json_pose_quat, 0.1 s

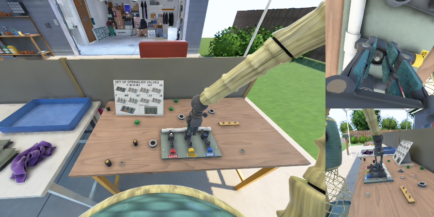R 571 -191 91, 0 1 -100, -100 -5 0, 21. Base. Head 0 41. Camera 135 -1 665, 76 -1 -65, -1 -100 0
{"arm": {"position": [0.571, -0.191, 0.091], "rotation": [0.002, -0.725, 0.689, 0.002], "gripper": 0.021}, "base": [0.000, 0.000, 0.000], "head": [-0.007, 0.713]}

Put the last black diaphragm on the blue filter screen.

{"arm": {"position": [0.579, -0.196, 0.105], "rotation": [-0.001, -0.725, 0.689, 0.005], "gripper": 0.045}}
